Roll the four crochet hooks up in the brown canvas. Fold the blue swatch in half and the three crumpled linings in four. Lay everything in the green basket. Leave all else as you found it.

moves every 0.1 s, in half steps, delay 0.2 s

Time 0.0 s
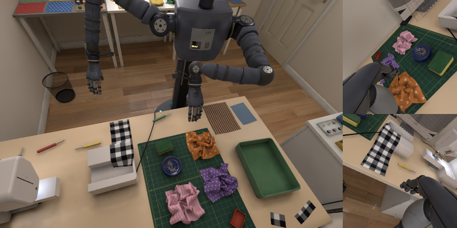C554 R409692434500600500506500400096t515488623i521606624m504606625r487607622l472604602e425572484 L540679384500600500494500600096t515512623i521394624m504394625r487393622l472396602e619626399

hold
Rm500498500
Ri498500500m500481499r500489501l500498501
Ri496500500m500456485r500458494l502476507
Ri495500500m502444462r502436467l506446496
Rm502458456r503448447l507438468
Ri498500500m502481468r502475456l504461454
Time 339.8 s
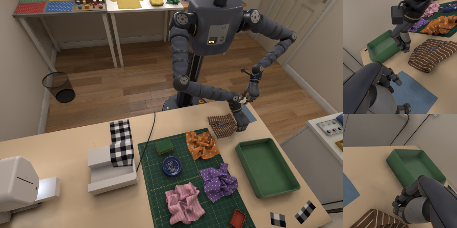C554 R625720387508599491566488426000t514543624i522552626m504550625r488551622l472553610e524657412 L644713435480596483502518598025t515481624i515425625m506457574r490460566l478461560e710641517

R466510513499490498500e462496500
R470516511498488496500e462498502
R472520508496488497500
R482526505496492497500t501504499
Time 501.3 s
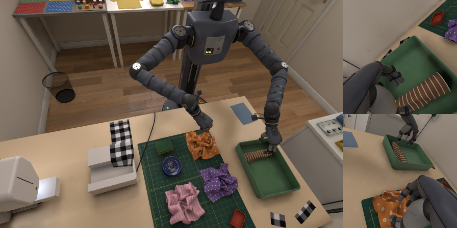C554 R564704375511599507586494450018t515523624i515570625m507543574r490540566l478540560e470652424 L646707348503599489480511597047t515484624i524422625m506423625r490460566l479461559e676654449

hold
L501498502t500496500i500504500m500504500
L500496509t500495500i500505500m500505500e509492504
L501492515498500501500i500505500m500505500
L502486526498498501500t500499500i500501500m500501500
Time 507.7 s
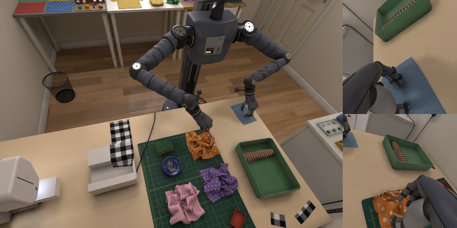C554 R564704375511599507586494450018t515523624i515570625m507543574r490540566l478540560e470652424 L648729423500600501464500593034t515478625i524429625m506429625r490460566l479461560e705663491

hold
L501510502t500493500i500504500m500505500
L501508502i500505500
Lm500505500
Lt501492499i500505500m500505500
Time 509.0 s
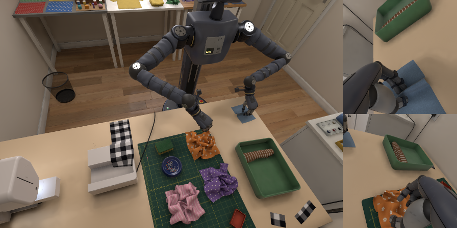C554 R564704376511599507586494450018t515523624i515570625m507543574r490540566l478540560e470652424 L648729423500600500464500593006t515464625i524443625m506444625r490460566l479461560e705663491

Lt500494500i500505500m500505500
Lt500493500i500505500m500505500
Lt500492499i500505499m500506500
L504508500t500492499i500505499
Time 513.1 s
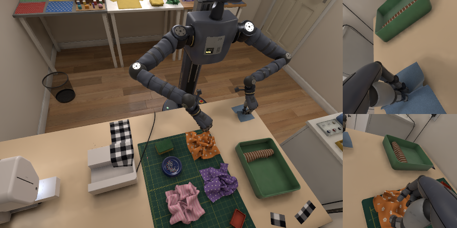C554 R564704376511599507586494450018t515523624i515570625m507543574r490540566l478540560e470652424 L648728423500600501464500593000t515461627i525450626m508450627r490457556l478458551e705663491

L503498501i497511495
L503490501
L501482502
L498474501i496511496
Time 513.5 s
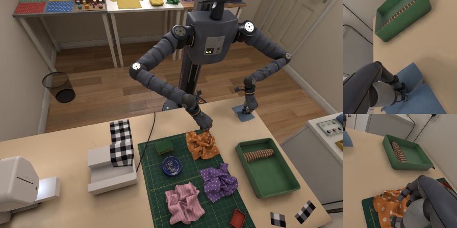C554 R564704375511599507586494450018t515523624i515570625m507543574r490540566l478540560e470652424 L648728423500600501464499593000t515461626i525450626m505450627r490457556l478458551e705662491

L500468500
L500468500
L500470500
L499468498496500497500
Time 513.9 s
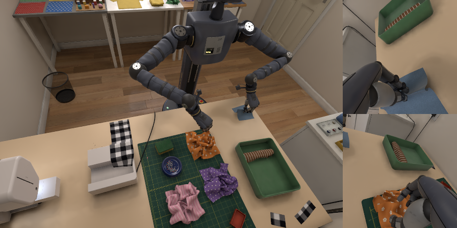C554 R564704375511599507586494450018t515523624i515570625m507543574r490540566l478540560e470652424 L648722423500600501464499593000t515461626i525451625m505450627r490457556l478458551e706660491

L501468497492500497500
L500470496489500497500
L501472493489500497500
L500472491487502498500
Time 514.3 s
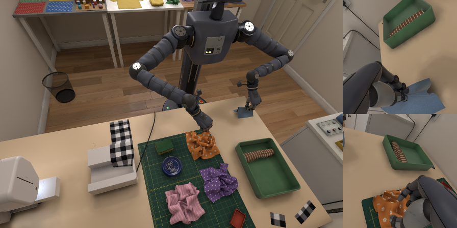C554 R564704375511599507586494450018t515523624i515570625m507543574r490540566l478540560e470652424 L648716423501600498464502593000t515461626i525451625m505450627r490457556l478458551e706659492

L499472489487502498500e504488500
L498472488487502496500
L499474485487502496500
L501476484487502496500
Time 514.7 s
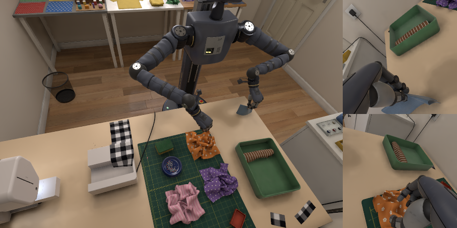C554 R564704375511599507586494450018t515523624i515570625m507543574r490540566l478540560e470652424 L648709420504599488465513593000t515461626i525451625m505450627r490457556l478458551e707657492

L500478482487504496500
L499480480484504495500
L498482479484504495500
L499486480487504496500
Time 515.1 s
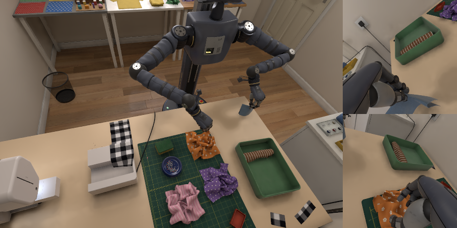C554 R564704375511599507586494450018t515523624i515570625m507543574r490540566l478540560e470652424 L648704416507597477468523592000t515461626i525451625m505450627r490457556l478458551e707657491

L500490482489502497500
L500494487492502497500
L500496491495502498500
hold
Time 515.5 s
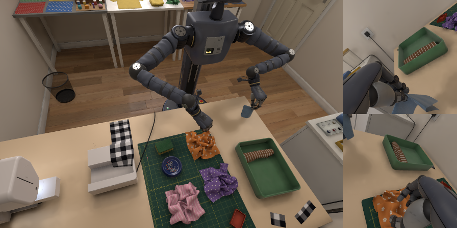C554 R564704375511599507586494450018t515523624i515570625m507543574r490540566l478540560e470652424 L648701412509594468471533590000t515461626i525451625m505450627r490457556l478458551e707657491

hold
L500500500
hold
hold
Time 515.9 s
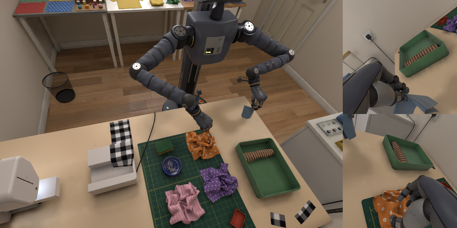C554 R564704375511599507586494450018t515523624i515570625m507543574r490540566l478540560e470652424 L648701411509594467471534589000t515461626i525451625m505450627r490457556l478458551e707657491

hold
hold
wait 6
B507500500
B522500500
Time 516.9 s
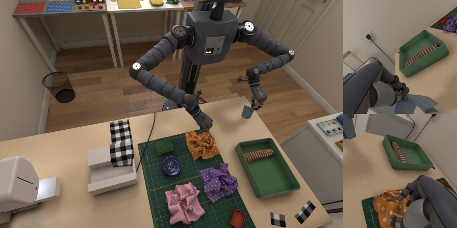C554 R564704375511599507586494450018t515523624i515570625m507543574r490540566l478540560e470652424 L648701411509594467471534589000t515461626i525451625m505450627r490457556l478458551e707657491

B536500500
B543500501
B540500501
B528500500
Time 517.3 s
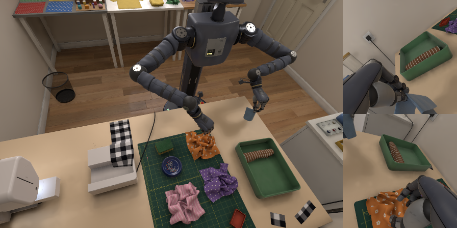C554 R566703368511599506586493449018t515523624i515570625m507543574r490540566l478540560e472652416 L650700404509594466472535589000t515461626i525451625m505450627r490457556l478458551e709657483

hold
hold
hold
hold
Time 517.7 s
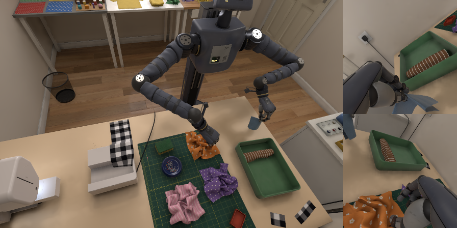C554 R570705355511599507586494450018t515523624i515570625m507543574r490540566l478540560e475652405 L654701391509594467471534590000t515461626i525451625m505450627r490457556l478458551e712657471

hold
hold
hold
hold
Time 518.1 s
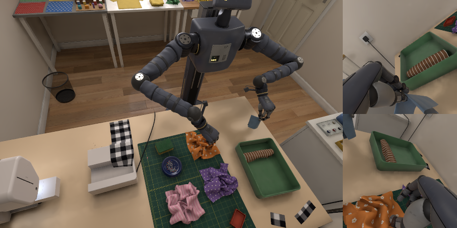C554 R570704356511599507586494450018t515523624i515570625m507543574r490540566l478540560e475652405 L654701391509594467471534590000t515461626i525451625m505450627r490457556l478458551e712657471

hold
hold
hold
hold
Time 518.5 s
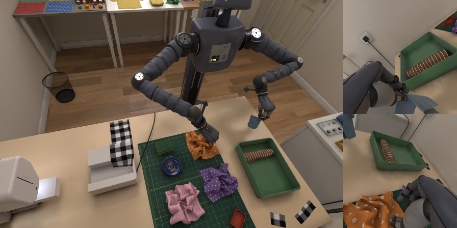C554 R570704356511599507586494450018t515523624i515570625m507543574r490540566l478540560e475652405 L654701391509594467471534589000t515461626i525451625m505450627r490457556l478458551e712657471

hold
hold
hold
hold
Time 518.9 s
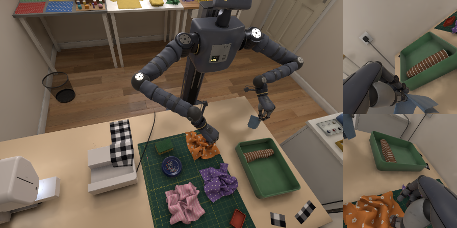C554 R570704356511599507586494450018t515523624i515570625m507543574r490540566l478540560e475652405 L654701391509594467471534589000t515461626i525451625m505450627r490457556l478458551e712657471

L500496496t502480493i496508496m500510495
L501490488t501482494i497507497m500508496
L502482478497502499500t501484495
L503476471495502498500t501486496i497506498m500507497
L504470464495502498500i497506498r500500501l501501501
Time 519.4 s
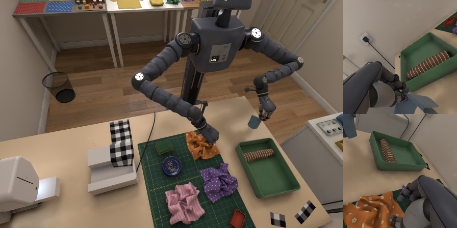C554 R570704356511599507586494450018t515523624i515570625m507543574r490540566l478540560e475652405 L654699389509594466472535589000t515461626i526450625m506450627r490457556l478458551e712657470

L504468460496504497500t501487496m500506497r500501502l501501502
L504468455494504497500r500501503
L505472453494504497500t500487496i498505498l500501502
L507478449494504497500r500500502e492488477
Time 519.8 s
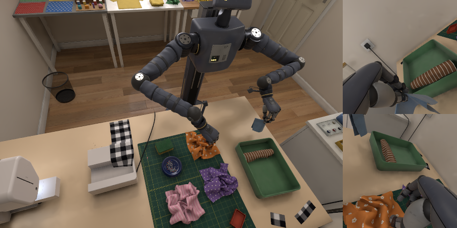C554 R570704356511599507586494450018t515523624i515570625m507543574r490540566l478540560e475652405 L655692380510592462475539589000t515461626i525450626m507450627r490458558l479459553e711655466

L506486447494504497500t500487497l500501502e492490475
L508492446495502498500l501500501
L506496447495502498500t501487497r500501501l501500501
L507496444492502497500
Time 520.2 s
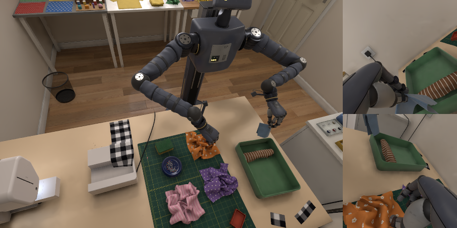C554 R570704356511599507586494450018t515523624i515570625m507543574r490540566l478540560e475652405 L656689369511590459478543588000t515462627i525451625m507450627r490458560l478460555e709653461

L507496444
L507498444495500498500r500500501
L507498444494502497500e483498473
L506498447494502497500e484498474
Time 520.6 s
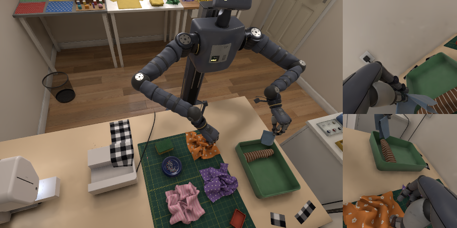C554 R570704356511599507586494450018t515523624i515570625m507543574r490540566l478540560e475652405 L657688356512588455479547586000t515462627i525451625m507450627r490459561l479460555e706655456

L508496446495502498500e485498476
L508500446495502498500e482502473
L507500444495502498500
L508498446494502497500
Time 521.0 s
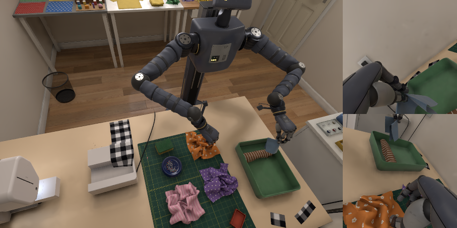C554 R570704356511599507586494450018t515523624i515570625m507543574r490540566l478540560e475652405 L659688346512587452481550585000t515462627i525451625m507450627r490459561l479460555e703654451

L508498446492500497500
L508498446493500499500
L510500445495502498500
L510502445494502497500l500500501e474498471
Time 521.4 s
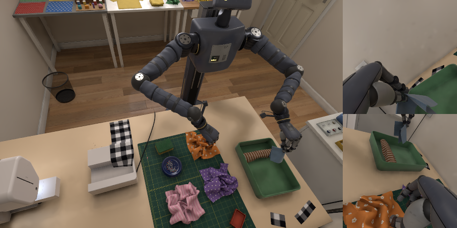C554 R570704356511599507586494450018t515523624i515570625m507543574r490540566l478540560e475652405 L661688332513584448483554582000t515462627i525451625m507450627r490459561l479460555e697655444

L508506446492500497500
L509510448492500497500
L510518450493500499500
L511524452492500497500
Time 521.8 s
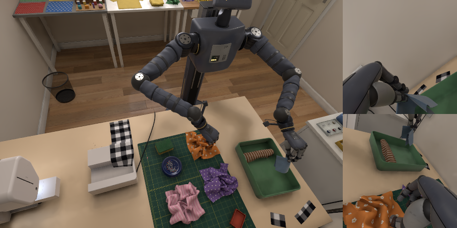C554 R570704356511599507586494450018t515523624i515570625m507543574r490540566l478540560e475652405 L663689320515581444485558580000t515462627i525451625m507450627r490459561l478460556e690656438

L510530454492500497500
L507538462490500498500
L506544472490500498500
L503548485e470528491
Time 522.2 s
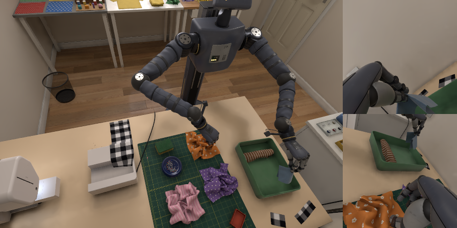C554 R570704356511599507586494450018t515523624i515570625m507543574r490540566l478540560e475652405 L665695310516578439486563576000t515462627i525451625m507450627r490459561l478460556e682661433

L502540495497500499500e481518494
L502530499497500499500
L500520500497500499500
L498510501
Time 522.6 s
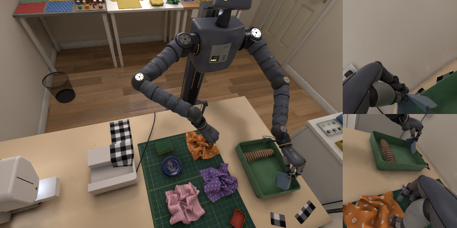C554 R570704356511599507586494450018t515523624i515570625m507543574r490540566l478540560e475652405 L665704308516576437486565575000t515462627i525451625m507450627r490459561l478460556e677666432

L500502500
hold
hold
hold
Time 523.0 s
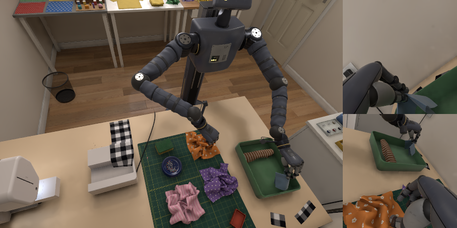C554 R570704356511599507586494450018t515523624i515570625m507543574r490540566l478540560e475652405 L665705308516575436486566574000t515462627i525451625m507450627r490459561l478460556e676667432

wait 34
L500502500
L501506502
L501510502497500499500
L501512502
L498514505
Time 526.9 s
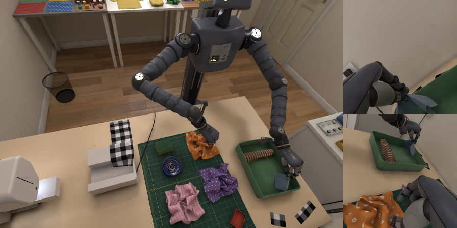C554 R570704356511599507586494450018t515523624i515570625m507543574r490540566l478540560e475652405 L665706308517575436487566574000t515462627i525451625m507450627r490459561l478460556e676668432

L497512511
L497512515498500501500
L496510518
L496508518500500500500
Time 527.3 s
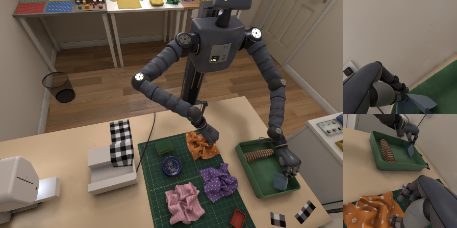C554 R570704356511599507586494450018t515523624i515570625m507543574r490540566l478540560e475652405 L665709310516574435487567573000t515462627i525451625m507450627r490459561l478460556e676671434

L496508518
L495512516503500501500
L497514515
L496514513504500500500
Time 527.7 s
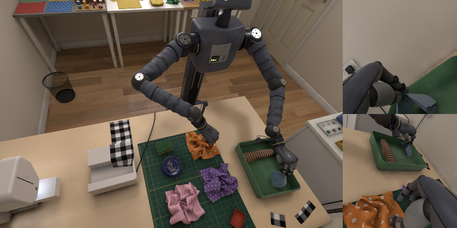C554 R570704356511599507586494450018t515523624i515570625m507543574r490540566l478540560e475652405 L664711314516575436486566574000t515462627i525451625m507450627r490459561l478460556e679673437

L496514513504500500500
L498514513505500502500
L498516513506500503500
L497516511508500503500
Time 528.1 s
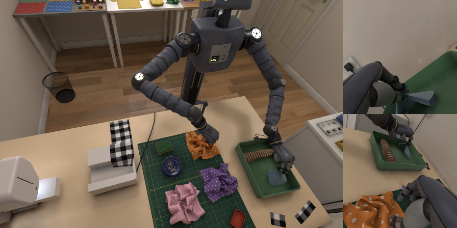C554 R570704356511599507586494450018t515523624i515570625m507543574r490540566l478540560e475652405 L663714317516577438486564576000t515462627i525451625m507450627r490459561l478460556e680674438

L498516510508500503500
L499512507507500501500
L498512505507500501500
L497508504
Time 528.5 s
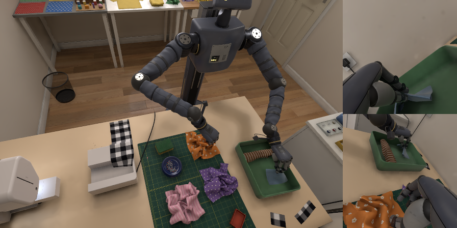C554 R570704356511599507586494450018t515523624i515570625m507543574r490540566l478540560e475652405 L663718319515580442485559579000t515462627i525451625m507450627r490459561l478460556e681673439

L499506503503500501500
hold
hold
hold
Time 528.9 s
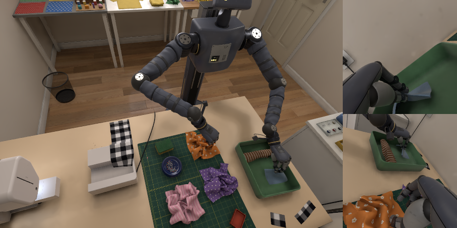C554 R570704356511599507586494450018t515523624i515570625m507543574r490540566l478540560e475652405 L662719319514582444485557580000t515462627i525451625m507450627r490459561l478460556e681673438

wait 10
L499502503503500501500
L497504504505500502500e504486495
L499504503508500503500
L499504503508500503500
L500506504508500503500
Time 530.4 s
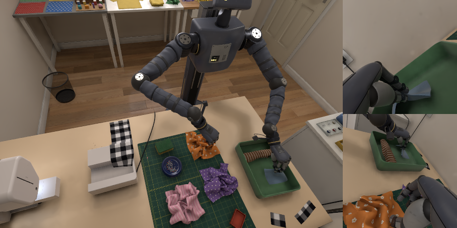C554 R570704356511599507586494450018t515523624i515570625m507543574r490540566l478540560e475652405 L662720320514583446484555582000t515462627i525451625m507450627r490459561l478460556e681671438

L500502504507500501500
L499500503
hold
hold
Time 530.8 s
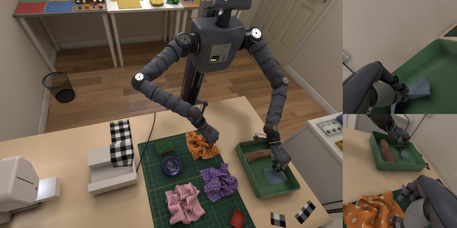C554 R570704356511599507586494450018t515523624i515570625m507543574r490540566l478540560e475652405 L662721321513586451484550585000t515462627i525451625m507450627r490459561l478460556e682670437

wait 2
Lt500488497m499505498
Lt500494498i499499500m500500498r500500501l501500501
Lt500504499i500489502m500490499r500501503l501501502
Lt500511498i500485500m500483499r500502503l501501503
Lt501513498i501482500m499484499r500501503
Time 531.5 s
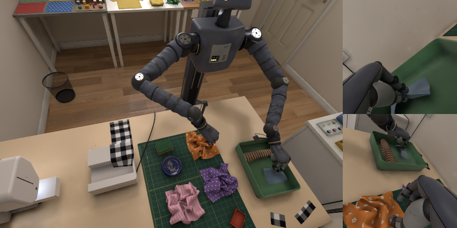C554 R570704356511599507586494450018t515523624i515570625m507543574r490540566l478540560e475652405 L662721321513586451484550585000t514462626i524450626m507448626r490459563l479460557e682670437

Li499488498r500500502l500500502
Lt500505500m500497500
Lt500501500
hold
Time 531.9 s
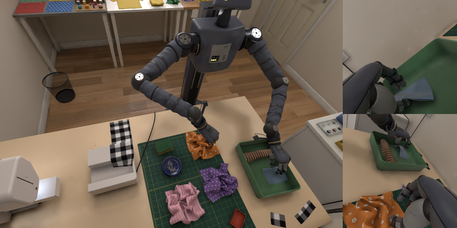C554 R570704356511599507586494450018t515523624i515570625m507543574r490540566l478540560e475652405 L662721321513586451484550585026t515474624i524433625m506432625r490460566l479461559e682670437

hold
hold
Li501501500
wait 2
L500500500501500502500
L499500503503500501500
L499498507505500502500
L498494510510500502500
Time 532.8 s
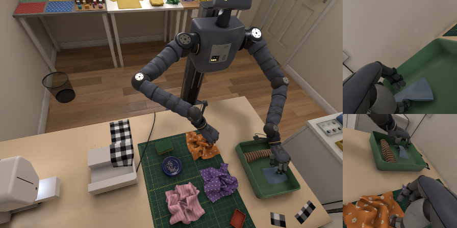C554 R570704356511599507586494450018t515523624i515570625m507543574r490540566l478540560e475652405 L662721321512587452483549585026t515474624i524433625m506432626r490460566l479461560e682669437

L498490513513500502500
L498482513513500504500
L496478513516500505500
L498472513515500503500
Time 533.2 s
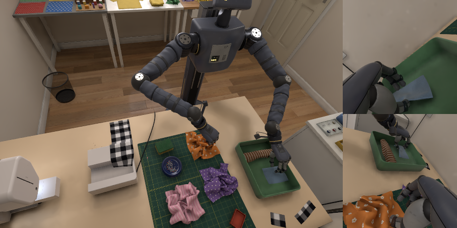C554 R570704356511599507586494450018t515523624i515570625m507543574r490540566l478540560e475652405 L661719324510591459482542589026t515474624i524433625m506432626r490460566l479461560e684665437

L497472511513500504500
L497472511513500502500
L497472511511500503500
L498474513511500503500
